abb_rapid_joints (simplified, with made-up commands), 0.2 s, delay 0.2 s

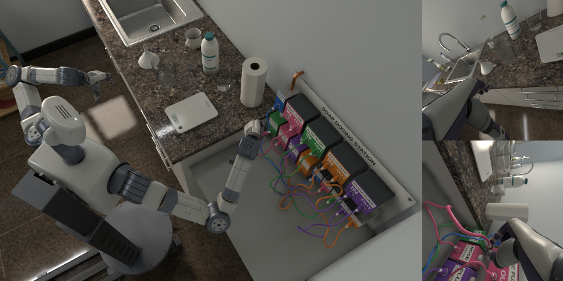R joints 18 52 27 108 63 -85 -66, 529 -520 234, 55 -44 -71, 62 78 0, 3, tips 15 34 124, 16 58 126, 6 45 63, -10 43 56, -22 42 51. L joints 93 60 -60 140 79 -102 75, 401 199 272, 0 0 -100, -100 0 0, 96, tips 15 12 123, 21 -106 124, 4 -106 125, -13 -107 122, -28 -104 102. Torso joints 632. Base. Camera -152 -688 1375, 42 26 -87, 47 -88 -4
T_ROB_R: MoveAbsJ [18.0,51.9,26.7,107.9,63.5,-84.6,-65.6], v10, fine, tool0;
T_ROB_R: g_MoveTo 2.8;
T_ROB_R: Set_thumb [15.1,33.6,123.8];
T_ROB_R: Set_index [16.0,57.9,125.7];
T_ROB_R: Set_middle [6.4,44.8,62.6];
T_ROB_R: Set_ring [-10.0,43.0,56.0];
T_ROB_R: Set_little [-21.7,41.5,51.1];
T_ROB_L: MoveAbsJ [93.0,59.8,-59.8,140.0,79.4,-102.5,74.6], v10, fine, tool0;
T_ROB_L: g_MoveTo 96.0;
T_ROB_L: Set_thumb [15.1,12.0,123.1];
T_ROB_L: Set_index [21.1,-105.7,124.2];
T_ROB_L: Set_middle [4.0,-106.2,125.3];
T_ROB_L: Set_ring [-12.5,-106.9,121.5];
T_ROB_L: Set_little [-28.1,-104.4,102.2];
Set_torso [632.5];
Set_base [0.0,0.0,0.0];

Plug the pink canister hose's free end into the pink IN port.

T_ROB_R: MoveAbsJ [36.0,52.0,10.5,85.4,65.4,-77.6,-80.1], v500, fine, tool0;
T_ROB_R: g_MoveTo 0.0;
T_ROB_R: Set_thumb [19.2,57.8,113.8];
T_ROB_R: Set_index [20.3,33.2,114.3];
T_ROB_R: Set_middle [6.4,44.6,62.7];
T_ROB_R: Set_ring [-10.3,42.5,56.2];
T_ROB_R: Set_little [-21.1,40.8,51.6];
T_ROB_L: MoveAbsJ [93.1,59.8,-59.7,140.1,79.5,-102.5,74.7], v10, fine, tool0;
Set_base [0.1,-0.1,0.0];
